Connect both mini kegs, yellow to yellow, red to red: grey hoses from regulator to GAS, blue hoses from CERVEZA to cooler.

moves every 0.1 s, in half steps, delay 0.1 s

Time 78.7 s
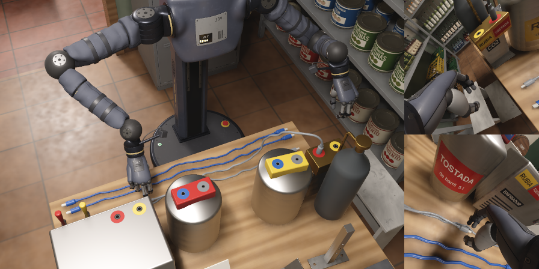C553 R452827441498600499525500403026t515526624i523567626m506567625r490540566l479540559e386745507 L625801507502600501462500592028t515475624i524432625m506432626r490460566l478461559e622796596

R495510498
hold
hold
R500500500
hold
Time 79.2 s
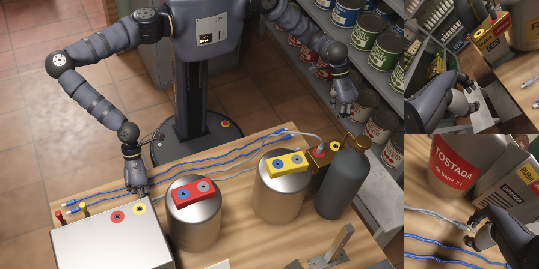C553 R450829441498600500524500403026t515526624i523567626m506567625r490540566l479540559e386745508 L626801507502600501462500592028t515475624i524432625m506432626r490460566l478461559e622796596

R502504496500496500500t500502500i500499500m500499500
R505510489497492501500
R507516484496488500500t500501500
R506520483496488498500
R504524486496490498500
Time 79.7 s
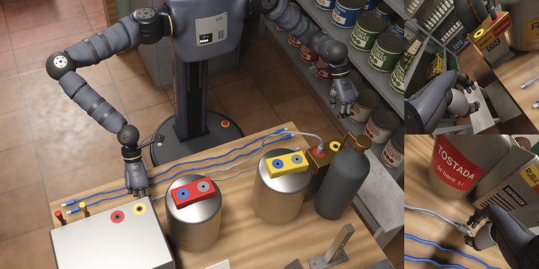C553 R451831438498600498529499404023t515528624i523566626m506566625r490540566l479540559e387746506 L626801507502600501462500592028t515475624i524432625m506432626r490460566l478461559e622796596

R504526491496490498500
R503526493496492498500
R501526494496492498500
R499522502
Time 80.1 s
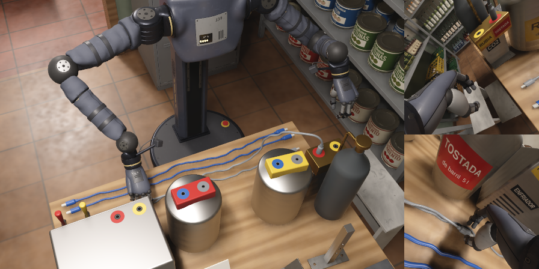C553 R452836436499600495536496407023t515528624i523566626m506566625r490540566l479540559e389747504 L626801507502600501462500592028t515475624i524432625m506432626r490460566l478461559e622796596

R493512515498498499500
R490506522
R491508520
R495510515
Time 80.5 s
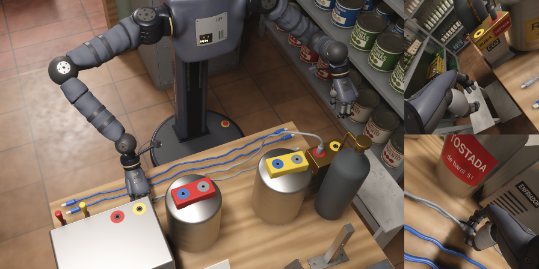C553 R451840438500600494539494408023t515528624i523566626m506566625r490540566l479540559e388749505 L626801507502600501462500592028t515475624i524432625m506432626r490460566l478461559e622796596

R497512507
R499508502
hold
hold
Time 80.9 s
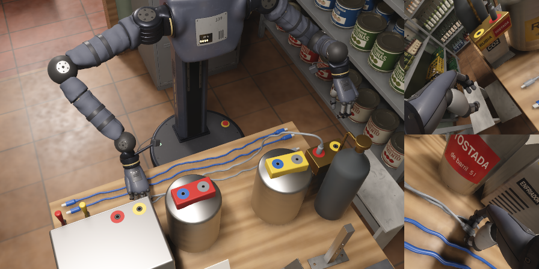C553 R450841440500600494539494408023t515528624i523566626m506566625r490540566l479540559e388749506 L626801507502600501462500592028t515475624i524432625m506432626r490460566l478461559e622796596

hold
R500504500502508501500t500504500i500494500m500495500
R500504500504520502500
R501504498504522502500t500505500i500494500m500495500
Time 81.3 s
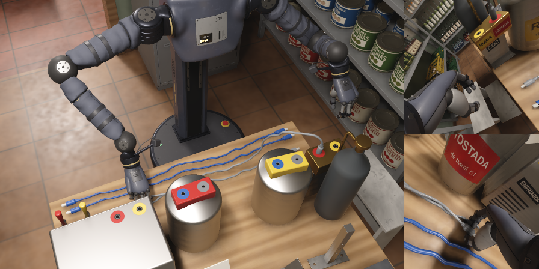C553 R450841440500600495536495407022t515528624i524565626m506565625r490540566l479540559e388749506 L626801507502600501462500592028t515475624i524432625m506432626r490460566l478461559e622796596

R501504498t501505500i500498500m500495500
Rt502501500m500495500
Rt502502499i500497499m500499499
Rt503513496i499492497m500495497r500500499l500500499
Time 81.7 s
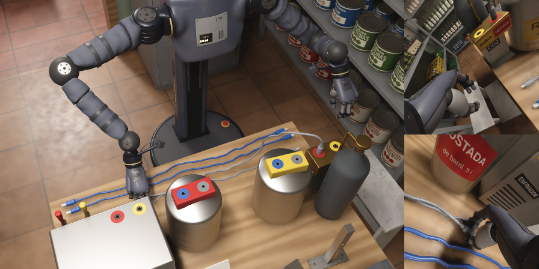C553 R450841440498600496527497404016t513530625i524561626m506560626r490540566l479540559e389750504 L626801507502600501462500592028t515475624i524432625m506432626r490460566l478461559e622796596

Rt504525492i498487496m499491495r500500497l500500497
Rt505532487i497485494m499487493
Rm499487494r500500497l501500497
Rr500500497
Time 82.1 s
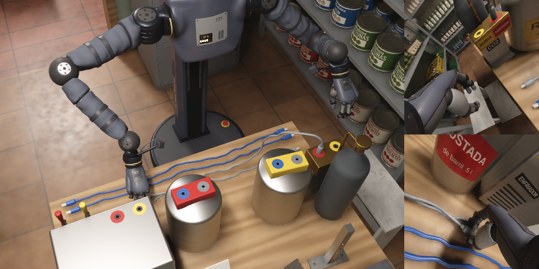C553 R450841440498600496527497404012t514532624i524559626m506559625r490540564l479540557e389750504 L626801507502600501462500592028t515475624i524432625m506432626r490460566l478461559e622796596

Rt504529488i498485494r500500497l501501498
Rr500500497l500500498
hold
R498504499m499486493r500501497l500500498
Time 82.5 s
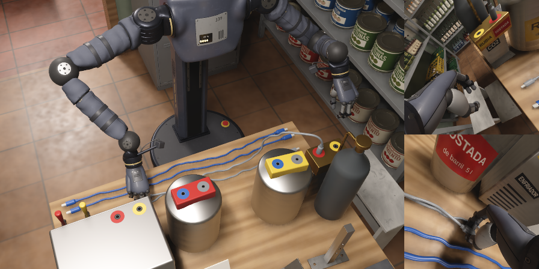C553 R450842440499600496527497404012t513532624i524559625m506559625r490540560l479540554e389750504 L626801507502600501462500592028t515475624i524432625m506432626r490460566l478461559e622796596

hold
R500500500
R503480508498504499500r499501499l500501499
R510454516498508495500
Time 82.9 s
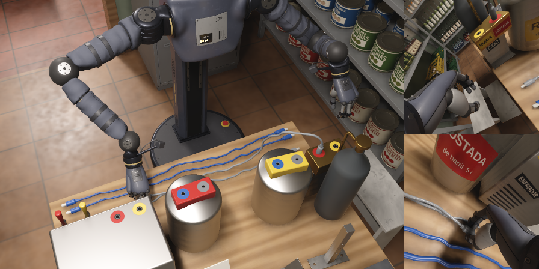C553 R450841440498600496527497404012t513532624i524559625m506559625r490541558l479540552e389750504 L626801507502600501462500592028t515475624i524432625m506432626r490460566l478461559e622796596

R523430521496514489500
R537420525494520484500r500501499l500501499
R543422522491524481500
R542430514490526478500
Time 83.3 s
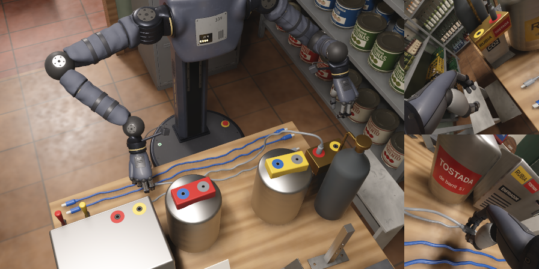C553 R457826445507599492514491401012t513532624i524559625m506559625r490542557l478542551e385748509 L626801507502600501462500592028t515475624i524432625m506432626r490460566l478461559e622796596

R540438509491526476500
R537442506491524476500
R536444503491524476500
R534446502489524475500
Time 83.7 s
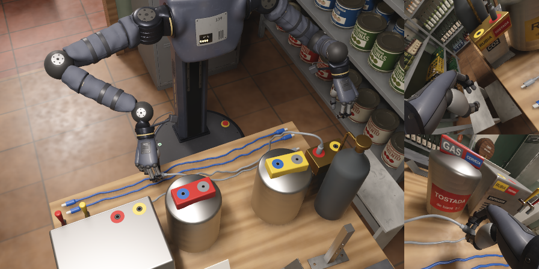C553 R465812446521596482493483402012t513532624i524559625m506559625r490542556l478542551e385747510 L626801507502600501462500592028t515475624i524432625m506432626r490460566l478461559e622796596

R533448500489524475500
R529448498489524475500e513492480
R526448496488522477500
R526448496488522477500
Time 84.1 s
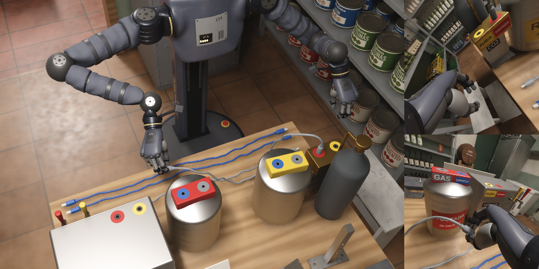C553 R473800445534589468472478407012t513532624i524559625m506559625r490542556l478542551e387746506 L626801507502600501462500592028t515475624i524432625m506432626r490460566l478461559e622796596

R525450494489522475500
R523450493487522475500
R519452491487522475500
R519452491487522475500
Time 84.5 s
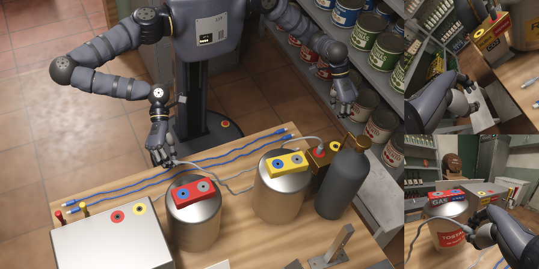C553 R478789443543578454453476415012t513532624i524559625m506559625r490542556l478542551e391746502 L626801507502600501462500592028t515475624i524432625m506432626r490460566l478461559e622796596

R518452489487522475500
R517452488487522475500
R517454486487522475500
R515456485485520476500e535496472
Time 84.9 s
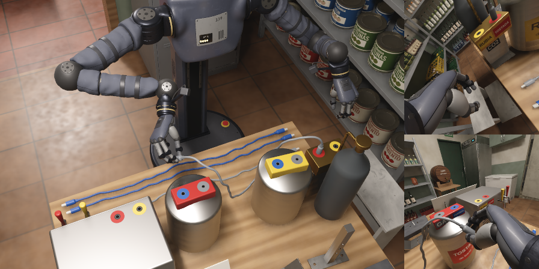C553 R482779441547566442437479425012t513532624i524559625m506559625r490542556l478542551e396746496 L626801507502600501462500592028t515475624i524432625m506432626r490460566l478461559e622796596

R514458484485520476500
R514458484487522475500
R513460482487522475500
R514464478485520476500
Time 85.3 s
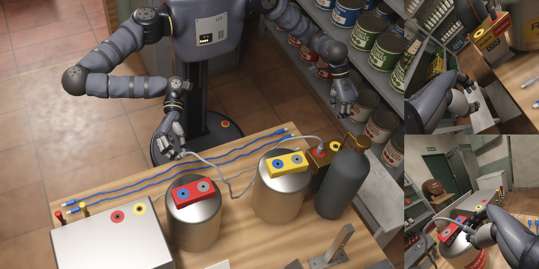C553 R485768436547548426421486440012t513532624i524559625m506559625r490542556l478542551e403746490 L626801507502600501462500592028t515475624i524432625m506432626r490460566l478461559e622796596

R515470476485520476500
R513474475487522475500e539524476
R510482478490518478500e539532482
R508490482491514485500e530532487
